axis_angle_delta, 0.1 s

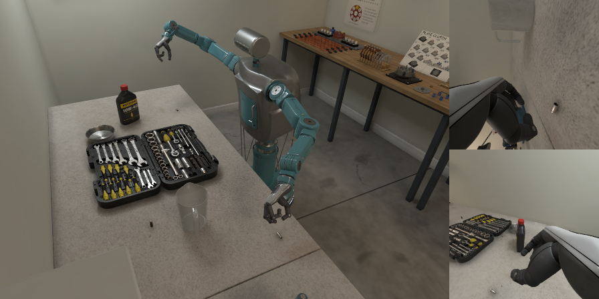R 520 -393 1141, -5 62 -78, 100 8 0, 21, tips 15 22 124, 15 72 125, 6 44 74. L 490 844 923, 4 70 -71, -100 -1 -7, 12, tips 18 -28 106, 17 -66 108, 6 -44 74. Base. Camera 1024 1474 1807, -36 -74 -57, -90 43 1

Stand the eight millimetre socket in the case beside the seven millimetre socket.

right position: 0.0 0.0 0.0; gripper: 2.0; thumb: 0.0 0.0 0.0; index: 0.0 -0.1 0.0; middle: 0.0 0.0 0.0
left position: 0.2 0.9 0.0; rotation: 0.58 0.03 0.82 1.4; thumb: 0.0 0.0 0.0; index: 0.0 0.0 0.0; middle: 0.0 0.0 0.0
base: 0.0 0.0 0.0
